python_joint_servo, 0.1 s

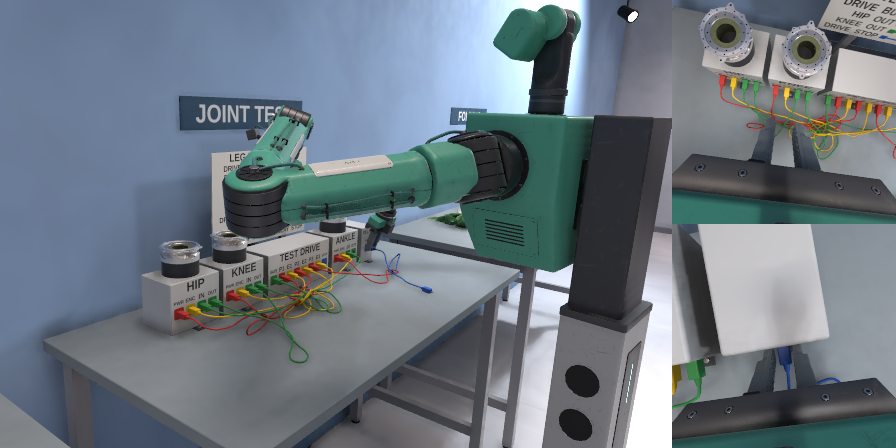R joints 79 41 -99 86 66 -57 46, 715 -249 59, 37 4 -93, 13 -99 0, 22. L joints 70 65 -57 121 71 -96 58, 552 347 295, 37 6 -93, 15 -99 -1, 22. Torso joints 691. Camera -418 1121 537, 67 -71 -22, -72 -70 4
right.servo_j([1.372, 0.723, -1.727, 1.499, 1.150, -0.994, 0.801])
right.gripper.move(0.022)
left.servo_j([1.229, 1.143, -0.993, 2.120, 1.239, -1.677, 1.014])
left.gripper.move(0.022)
torso.move(0.691)

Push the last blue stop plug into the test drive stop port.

right.servo_j([1.377, 0.728, -1.725, 1.508, 1.153, -1.001, 0.801])
right.gripper.move(0.029)
